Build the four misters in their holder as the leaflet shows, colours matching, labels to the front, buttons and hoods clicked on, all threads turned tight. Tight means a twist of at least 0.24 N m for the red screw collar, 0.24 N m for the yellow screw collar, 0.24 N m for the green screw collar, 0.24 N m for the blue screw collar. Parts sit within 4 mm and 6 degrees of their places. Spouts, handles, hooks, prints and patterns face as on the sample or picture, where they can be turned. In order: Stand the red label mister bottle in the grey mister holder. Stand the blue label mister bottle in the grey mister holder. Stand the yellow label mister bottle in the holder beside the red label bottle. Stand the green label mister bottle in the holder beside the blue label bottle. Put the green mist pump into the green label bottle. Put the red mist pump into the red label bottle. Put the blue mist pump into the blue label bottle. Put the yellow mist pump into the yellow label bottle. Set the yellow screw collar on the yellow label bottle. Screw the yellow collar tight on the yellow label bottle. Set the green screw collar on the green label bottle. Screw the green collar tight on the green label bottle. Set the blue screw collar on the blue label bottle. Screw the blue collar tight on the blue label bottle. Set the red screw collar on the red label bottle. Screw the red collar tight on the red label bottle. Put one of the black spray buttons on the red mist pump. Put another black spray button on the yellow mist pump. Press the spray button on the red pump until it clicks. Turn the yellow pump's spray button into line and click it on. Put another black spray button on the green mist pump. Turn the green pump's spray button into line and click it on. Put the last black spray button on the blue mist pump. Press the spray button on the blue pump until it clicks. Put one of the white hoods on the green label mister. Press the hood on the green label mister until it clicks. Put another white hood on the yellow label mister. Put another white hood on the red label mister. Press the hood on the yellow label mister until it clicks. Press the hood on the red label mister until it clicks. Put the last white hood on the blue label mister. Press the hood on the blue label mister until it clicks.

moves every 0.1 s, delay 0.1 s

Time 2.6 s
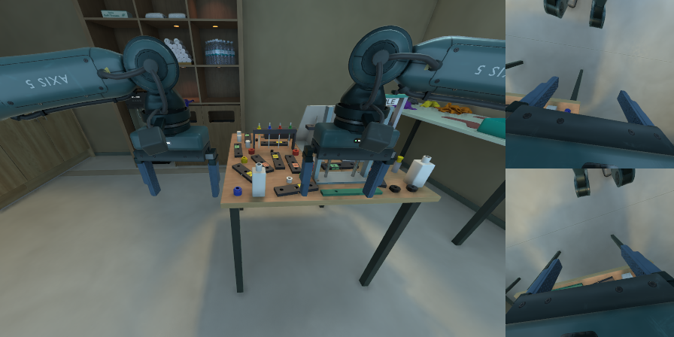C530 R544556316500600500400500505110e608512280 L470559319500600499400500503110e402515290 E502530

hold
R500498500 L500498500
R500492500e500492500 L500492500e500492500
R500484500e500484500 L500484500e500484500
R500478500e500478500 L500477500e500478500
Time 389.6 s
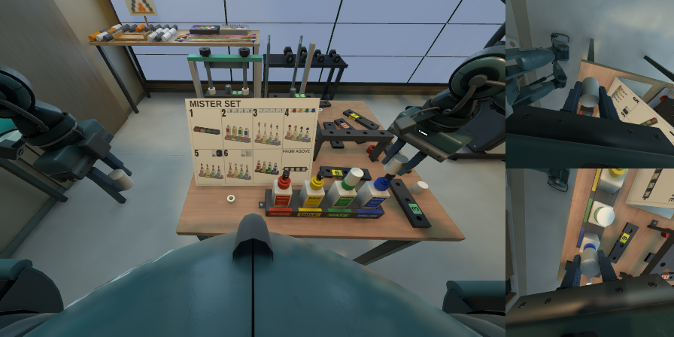C550 R587585318500600500452500588030e634537258 L430585306521598500498500600030e370534249 E500550

R447491504e482489538
R448490504e478490539
R447491503e475490539
R449493502
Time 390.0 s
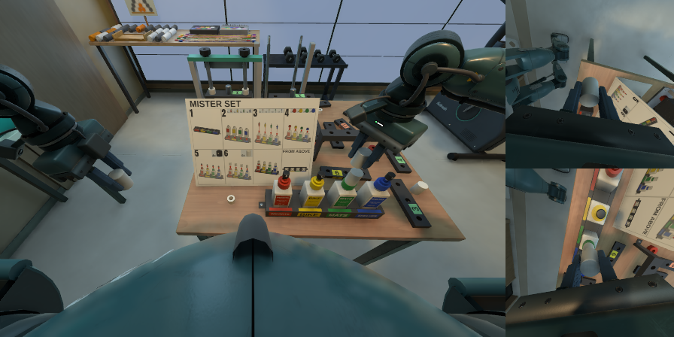C550 R565581320500600500453500588030e627532274 L430585307521598501498500600030e370533249 E500550

R459502502
R472512502
R486516502
R495513501
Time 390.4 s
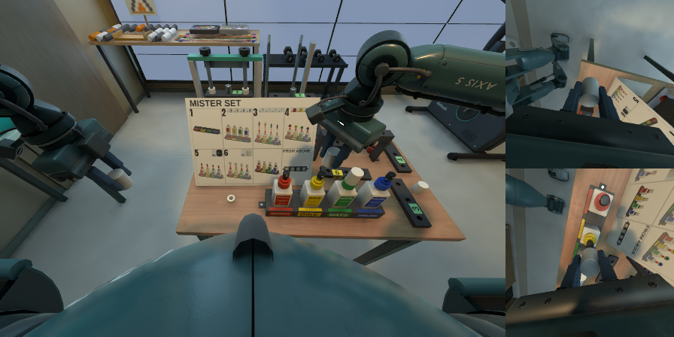C550 R550583321500600500453500588030e617530286 L430585306521598500499500600030e370534249 E500550

R500508500
hold
hold
hold
R500504499500500498500
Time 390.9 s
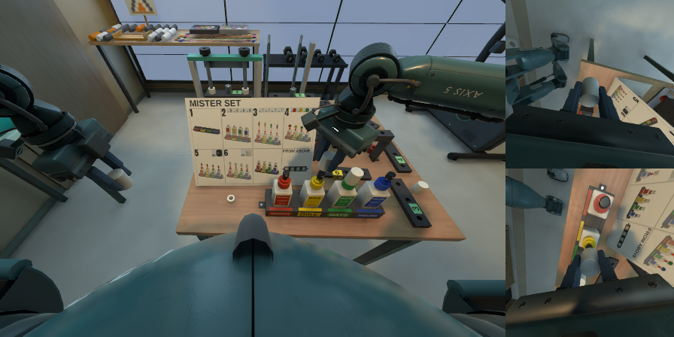C550 R549585321500600501453499588030e617532287 L430585307521598501498500600030e370534249 E500550

R500510499500500497500
R500517499501500496500
R500521500502500496500
R500520499
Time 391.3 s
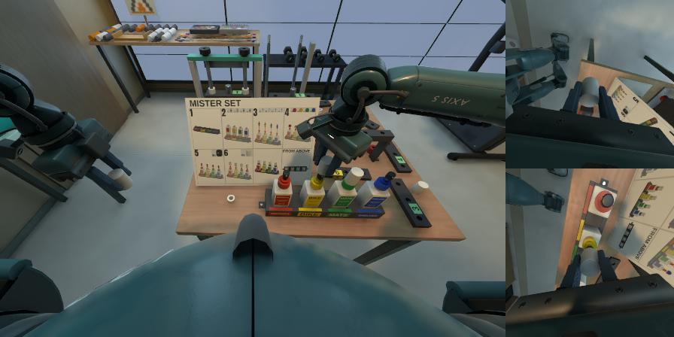C550 R549590320504600501453501588030e616533289 L430585306521598501498500600030e370534249 E500550

R499515499501500498500
R499510499502500497500
R497508499502497496500
R498507499500481496500
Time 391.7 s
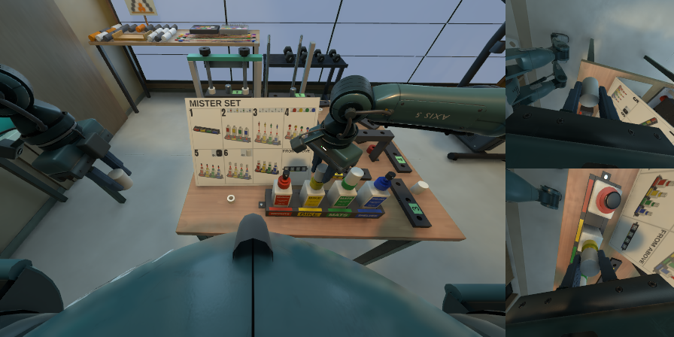C550 R549596320508600504452501588030e614536290 L430585306521598501498500600030e370534249 E500550

R499506500497463497500e496498503
R501504500496454498500e501497499
R501501500495452498500
R502501500495452497500
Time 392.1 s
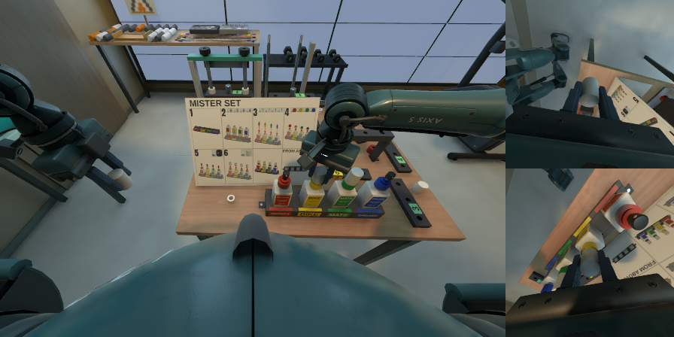C550 R549599320510599505415506552030e613535291 L430585307521598501498500600030e370534249 E500550

R502501501495452497500
R502501501495453498500
R502502501495452498500
R502501501496452498500e500496499
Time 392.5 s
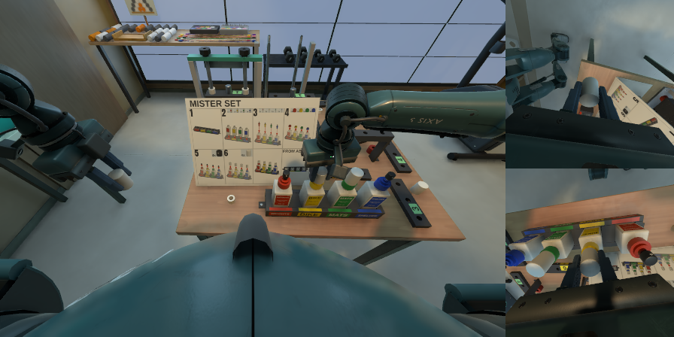C550 R550599320510599504402511486030e613536291 L430585306521598501499500600030e370534249 E500550

R502500501496455498500
R501500500497471502500
R500501501497489505500
R499502500497498506500
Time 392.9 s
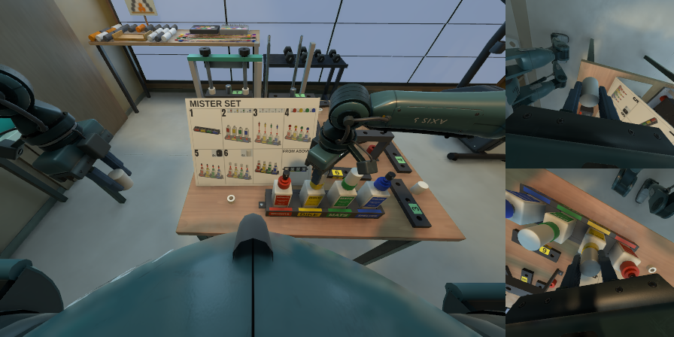C550 R550599320507600504422508438031e614535290 L430585306521598501498500600030e370534249 E500550

R498502499497500506500
hold
hold
hold
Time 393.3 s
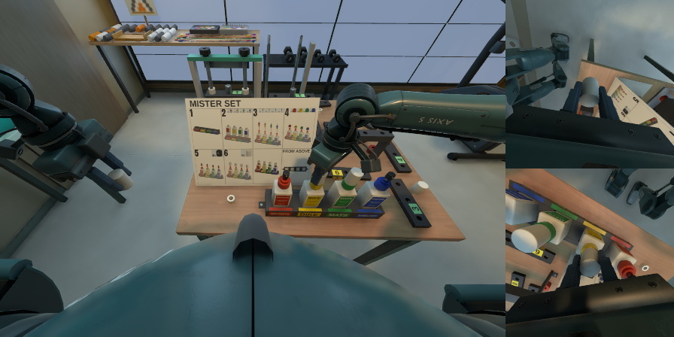C550 R550600320501600501422501438031e617536288 L430585306521598501498500600030e370534249 E500550

R500500500500500500513
hold
hold
hold
R500497500
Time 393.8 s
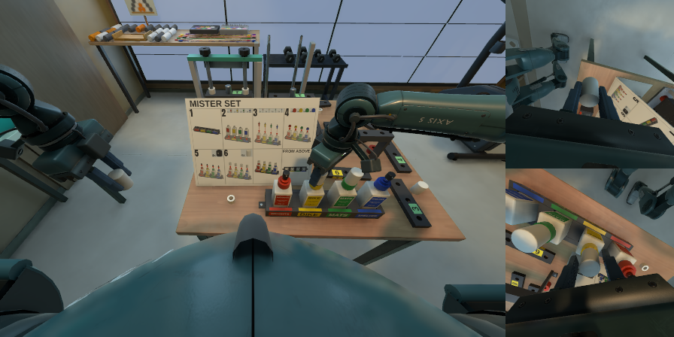C550 R550600320500600500422501438044e617536288 L430585306521598501498500600030e370534249 E500550

R500493500
R500486500
R500480501499500501500
R500479501
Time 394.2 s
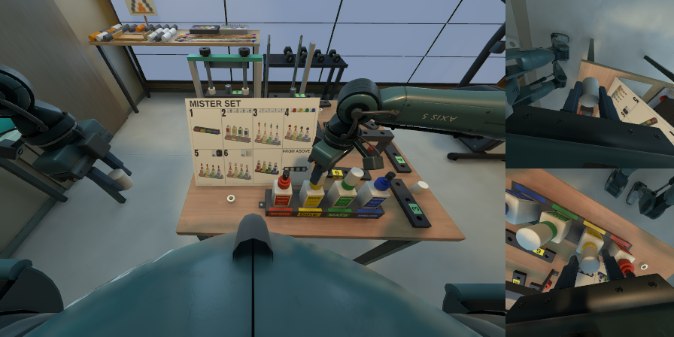C550 R550597320500600501421501438044e617535288 L430585306521598500498500600030e370534249 E500550

R500483500
R500489500
hold
hold
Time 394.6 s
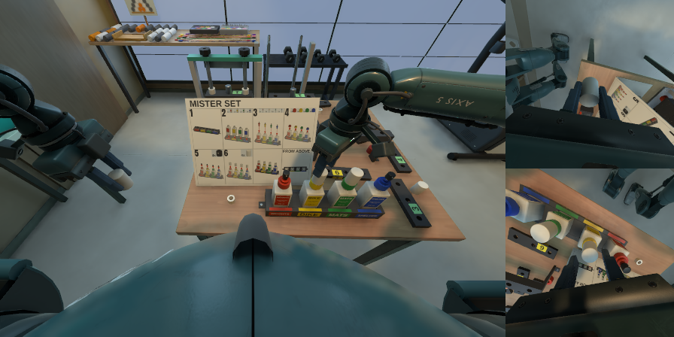C550 R550590320499600500421499438044e617533287 L430585307521598501498500600030e370534249 E500550

hold
R500500500500500500468
hold
hold
hold
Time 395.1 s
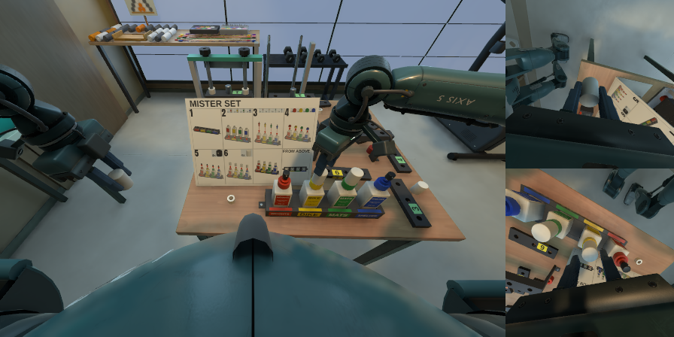C550 R550590321500600500421499438033e617533287 L430585306521598501498500600030e370534249 E500550

hold
hold
R500502500
R500505500
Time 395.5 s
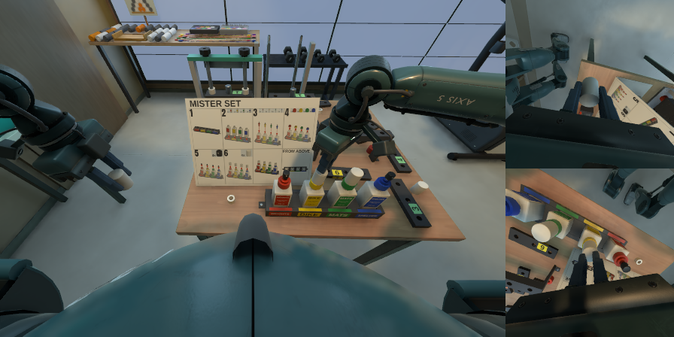C550 R550590321500600500421499438012e617533287 L430585306521598501498500600030e370534249 E500550

R500507500
R500507500
R500505500
hold
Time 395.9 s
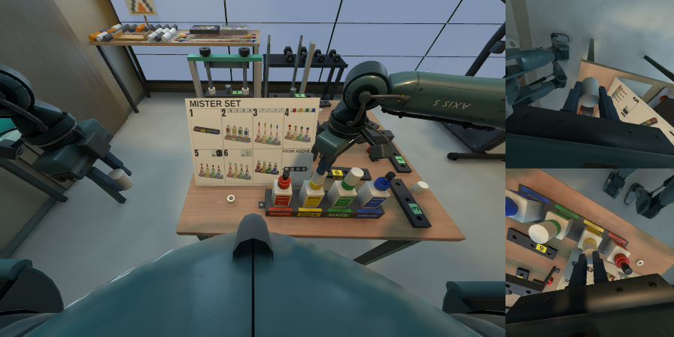C550 R550592321500600500421500438012e617534287 L430585306521598501498500600030e370534249 E500550

hold
R500507500
R500511500
R500515499
R500518500
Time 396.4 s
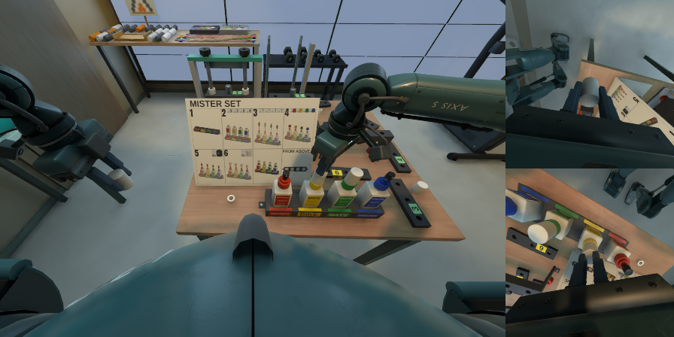C550 R550592321500600500421500438012e617534288 L430585307521598501498500600030e370534250 E500550

R500519499
hold
hold
hold
hold
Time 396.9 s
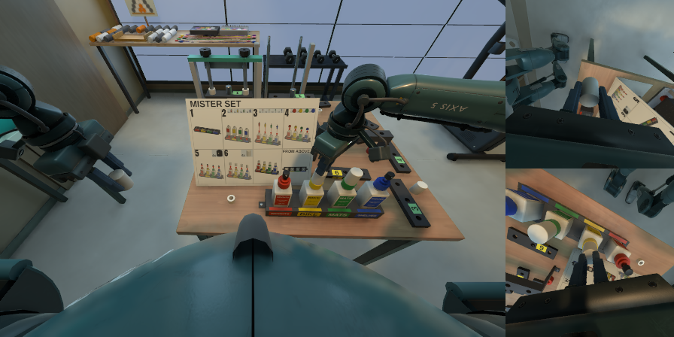C550 R550592321500600501421501438012e617534288 L430585307521598501498500600030e370534250 E500550

R500504500
R500491500e500492499 L502500502
R500484500 L507500502
R502482500500501500532 L514499502500501500500
R510488505500506500500 L528500504500503500500
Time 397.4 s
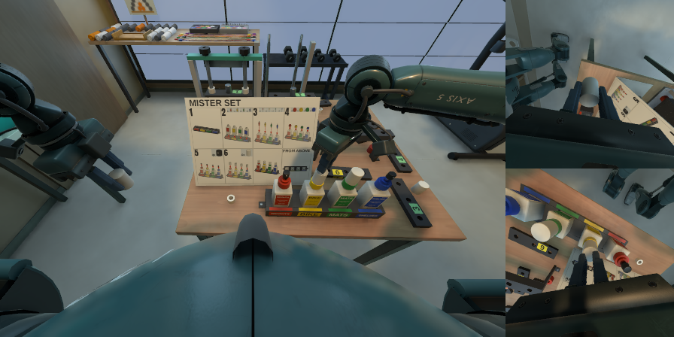C550 R550589321500600500421500438012e617531287 L431585307521598500498500600030e370533250 E500550

R519494512500511500500 L542501507500504500500
R530503519500517500500 L552501508500505500500e520474546
R539512524500521500500 L555501508500505500500e527474550
R543518527500523500500 L556500508500505499500e534477550
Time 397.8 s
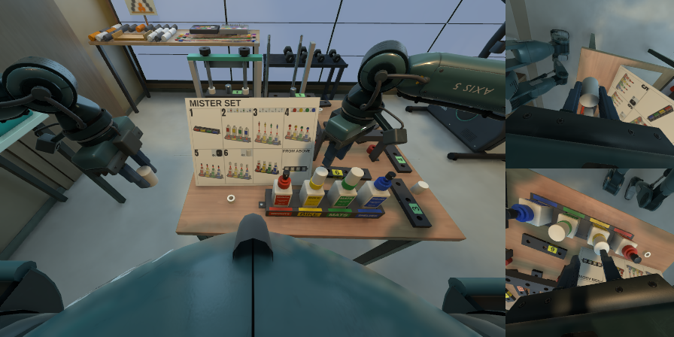C550 R557586325500600500413500450042e620531284 L447585309520598499504500600030e376525265 E500550

R543519528500524500500 L556501509500505499500e538481548
R542519527500525500500 L556500509500505499500
R543519526500525500500 L557500509500505499500
R544519525500525500500 L557501508501505499500
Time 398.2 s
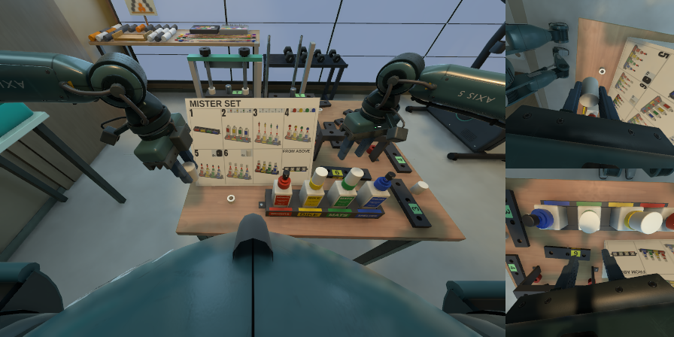C550 R575594336500600499401499483044e624535279 L470586313520598497511500599030e391517285 E500550

R544518523501525500500 L556501508501505499500
R546519519501525499500 L556500509501505500500
R547519513500525499500 L556500509500504500500
R549519506500525500500 L556500508500505499500
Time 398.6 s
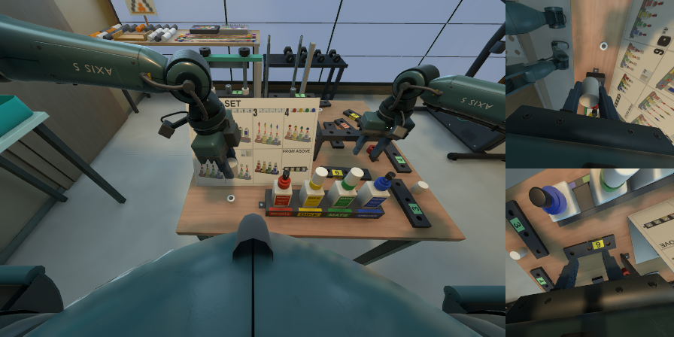C550 R594602345500600500402500520044e625538278 L494586316520598496518500598030e412514300 E500550

R549519499500525500500 L554500508500505499500
R550519494500525500500 L552500508500505500500
R549519491500524500500e508502487 L547501508500504500500
R549519488500524500500 L534501506500503499500
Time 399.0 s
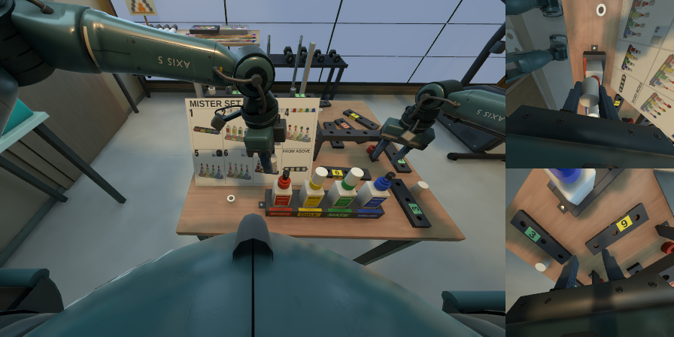C550 R614610346499600499416500554044e628542273 L517586319519598495525500597030e434516308 E500550

R548518487500524499500 L521500504
R548518487500524499500 L509500502
R548517489501524500500
R545516488500522500500
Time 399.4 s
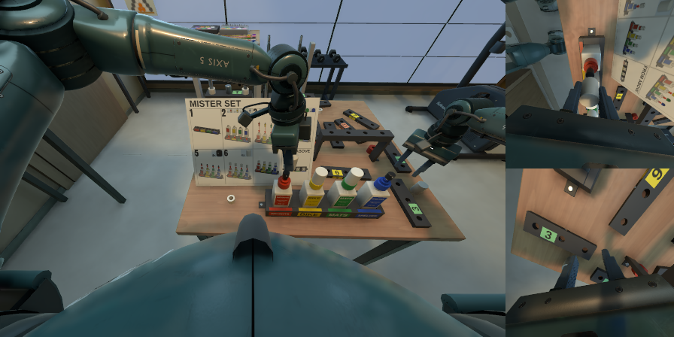C550 R635618340500600499439500580044e630543269 L527586321520598494528500596030e444518309 E500550

R540514489500520500500
R528511492500514500500 L500500500
R519507496500509499500
R508503499500504499500
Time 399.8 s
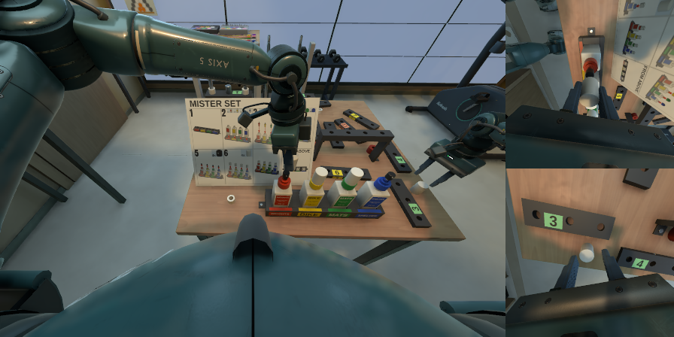C550 R651624336499600500464500593044e630546268 L527586321520598494528500596030e444518309 E500550

hold
R500500500500500500500
hold
hold
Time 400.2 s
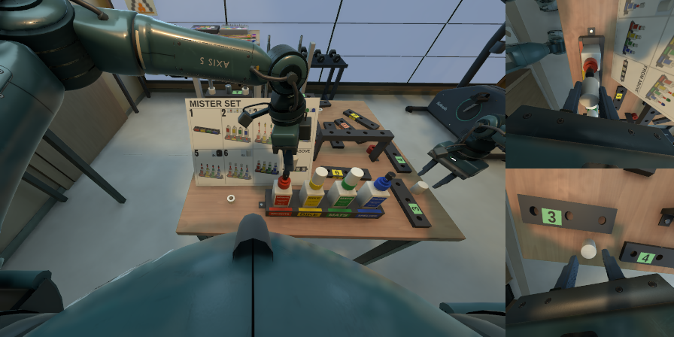C550 R654624335500600500468500595044e630547268 L527586321520598494528500596030e444518309 E500550

L498504500500501499500
L496509499500501498500
L495517499499500497500
L497522500499499496500
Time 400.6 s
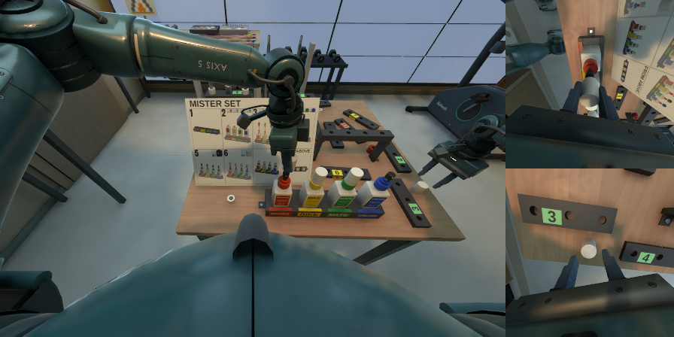C550 R654624335500600500468500595044e630547268 L526588321521597494529499596030e442519310 E500550

L498520500499500497500
L499515500499500497500
L499510501499500496500
L497508501499503496500
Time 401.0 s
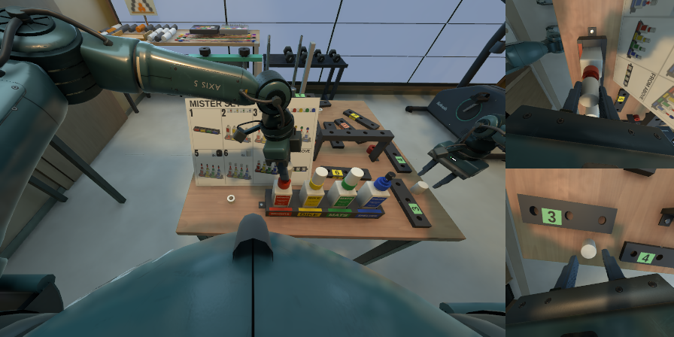C550 R654624335500600500468500595044e630547268 L525596321526596493528500596031e440524311 E500550

L498507501501519497500
L500506500504537498500
L501504500505546499500
L500502499505548499500
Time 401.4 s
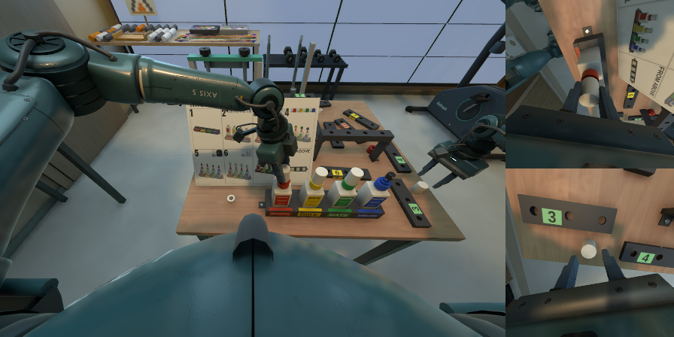C550 R654624336500600500468500595044e630547268 L525599321528595487552497585031e438529312 E500550

L500503499505548499500
L500503499505548499500
L501501498505548499504
L501500499506547499500
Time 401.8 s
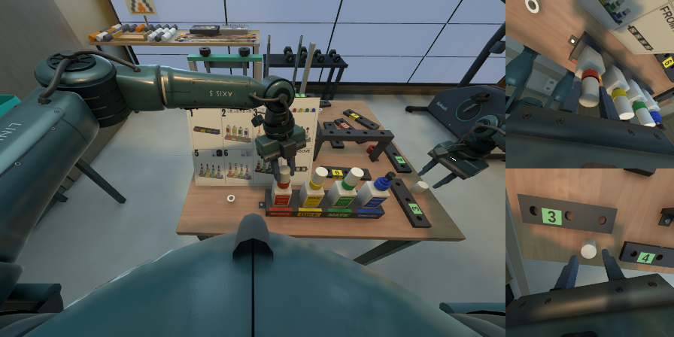C550 R654624335500600500468500595044e630547268 L525600321517596477594491532031e445534312 E500550

L501500499506548499500
L500501500505545500500
L500501500503529503500
L500502500502511506500
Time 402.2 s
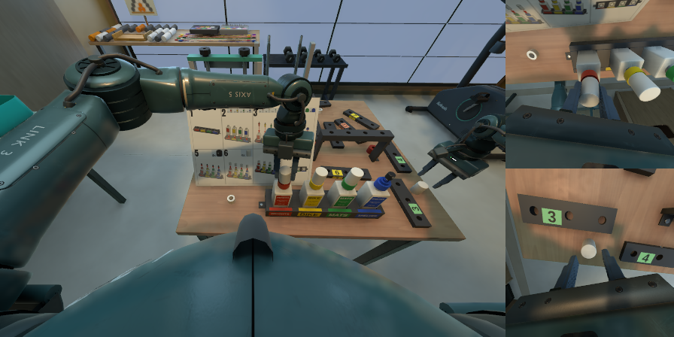C550 R654624335500600500468500595044e630547268 L525600321502597478593490465031e452535312 E500550

L499502500503502507500
L498502500503500506500
hold
hold
